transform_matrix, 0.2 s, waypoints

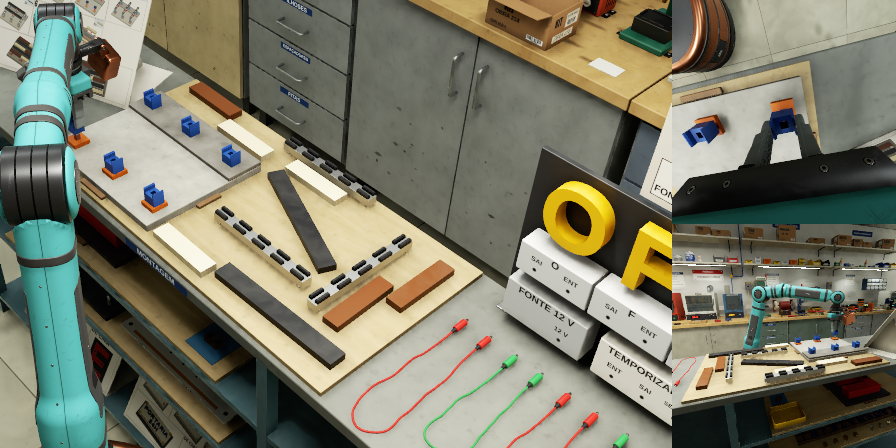R 413 610 954, 0 0 -100, -8 100 0, 30. Camera -250 -962 2119, 51 55 -66, 77 -64 5
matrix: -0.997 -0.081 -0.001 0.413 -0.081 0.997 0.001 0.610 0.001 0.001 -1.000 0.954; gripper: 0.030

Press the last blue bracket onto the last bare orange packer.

matrix: -0.997 -0.081 -0.001 0.413 -0.081 0.997 0.002 0.611 0.000 0.002 -1.000 0.942; gripper: 0.021
